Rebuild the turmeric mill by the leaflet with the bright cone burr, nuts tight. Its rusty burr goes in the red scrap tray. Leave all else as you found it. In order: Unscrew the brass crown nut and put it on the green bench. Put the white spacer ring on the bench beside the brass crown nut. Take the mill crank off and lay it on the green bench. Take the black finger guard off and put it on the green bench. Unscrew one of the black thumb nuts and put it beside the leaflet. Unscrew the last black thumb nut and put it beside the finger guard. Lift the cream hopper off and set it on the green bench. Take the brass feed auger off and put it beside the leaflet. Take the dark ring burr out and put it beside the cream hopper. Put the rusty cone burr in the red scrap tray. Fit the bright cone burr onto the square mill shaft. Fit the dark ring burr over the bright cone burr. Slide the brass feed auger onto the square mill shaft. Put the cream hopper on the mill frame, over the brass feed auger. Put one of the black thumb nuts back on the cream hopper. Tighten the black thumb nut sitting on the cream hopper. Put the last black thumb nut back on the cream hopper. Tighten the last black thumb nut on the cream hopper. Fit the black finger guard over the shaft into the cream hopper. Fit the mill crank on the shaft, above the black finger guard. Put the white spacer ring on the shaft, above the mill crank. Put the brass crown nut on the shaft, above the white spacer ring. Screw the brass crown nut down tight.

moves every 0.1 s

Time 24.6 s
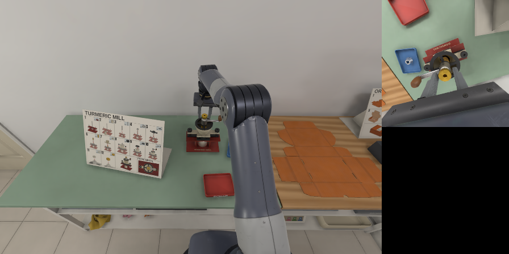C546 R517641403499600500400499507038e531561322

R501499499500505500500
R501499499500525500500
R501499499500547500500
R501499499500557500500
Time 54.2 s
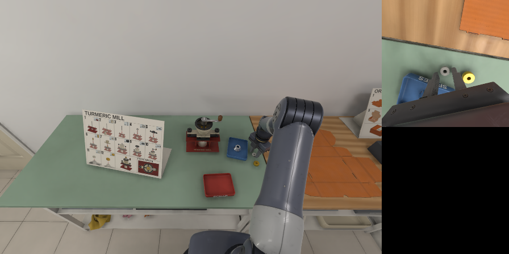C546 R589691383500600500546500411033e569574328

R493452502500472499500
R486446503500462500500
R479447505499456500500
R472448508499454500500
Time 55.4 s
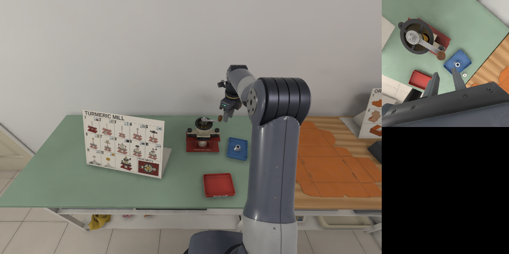C546 R542636396500600501561500579033e544552315

R446484514500455500521
R447493513499456501500
R453502512500462501500
R469510508500477500500
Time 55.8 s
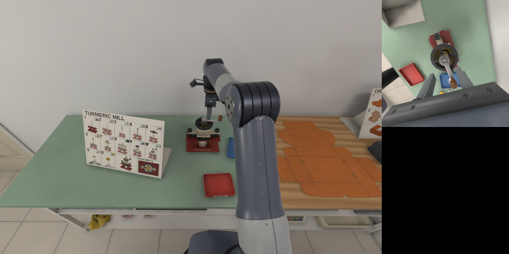C546 R520635402499600500505500600054e534557320

R485513503500491500500
R496509500
hold
R501499499
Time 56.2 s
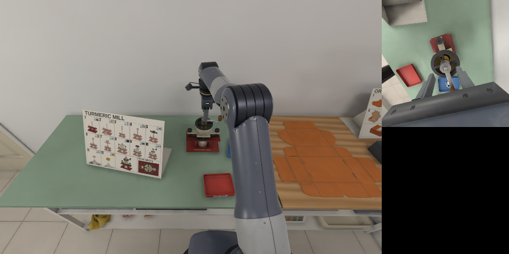C546 R518638402500600500501500600054e531560322

hold
hold
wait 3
R501505498
R500512498
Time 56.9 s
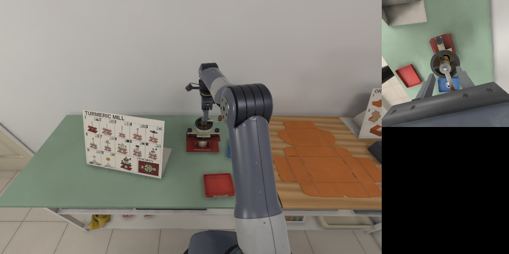C546 R518640402499600500501500600054e531560322

R500521498500499501500
R500526499
R501522499
R501513498
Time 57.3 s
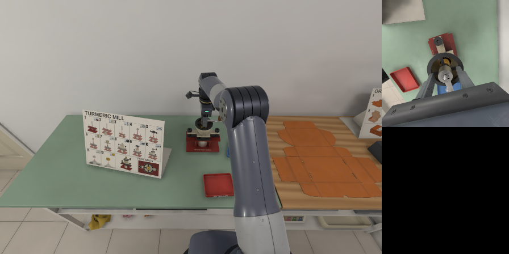C546 R518650402499600500500500600054e531563324

R501506498
hold
hold
R501499499500500500463
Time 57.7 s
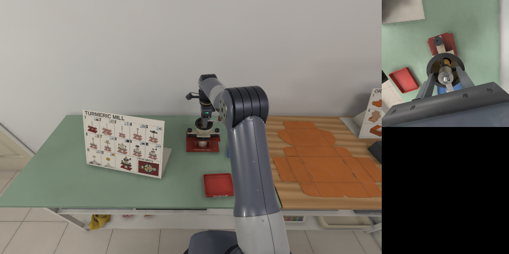C546 R518651402499600500500500600053e531563324

hold
hold
hold
hold
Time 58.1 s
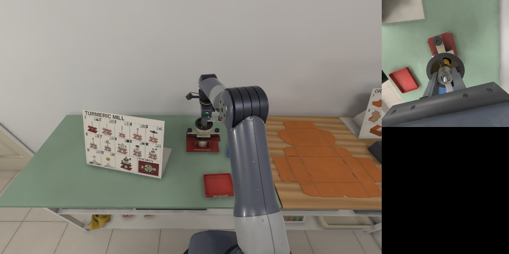C546 R518651402499600500500500600031e531563324

hold
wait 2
R501493499
R501486499
R501471499
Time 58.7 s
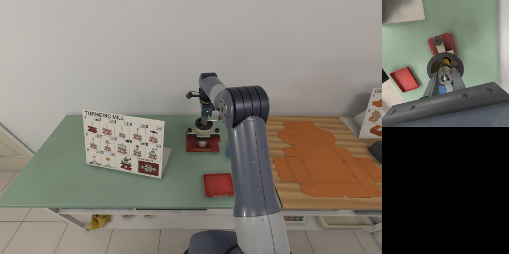C546 R518648402499600500500500600031e531562324

R502460498
R504466492
R507481485500500501500
R512499475500500502500
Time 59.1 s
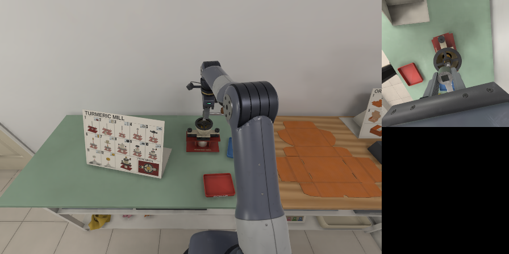C546 R519636399498600500500500600031e533556318

R516515467500500503500
R518528463500500504500
R518536463500500505500
R516540465500500505500
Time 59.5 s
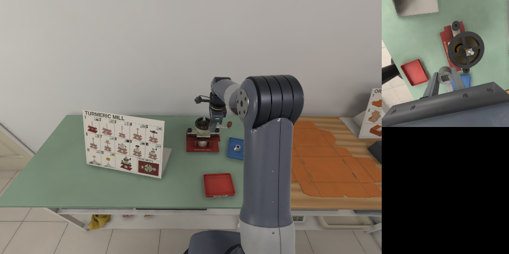C546 R527647384492600500500500600031e538548311

R514541468500500505500
R513544471500500504500
R512546474500500504500
R511549477500500505500
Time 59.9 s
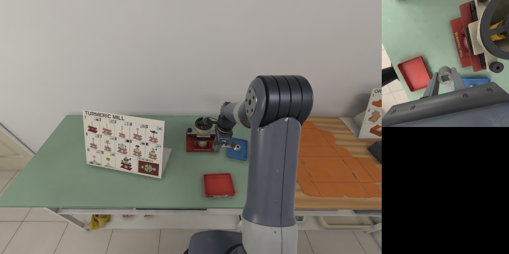C546 R532668372485599500500500600031e542550313

R508548481500500505500
R506547486500500503500
R504542492500500502500
R502532496
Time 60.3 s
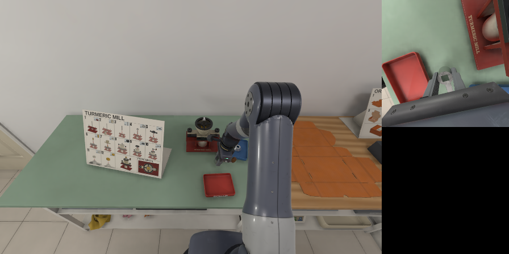C546 R535688366479598500500500600031e545559322

R500522498
R500511499
R500504500
hold
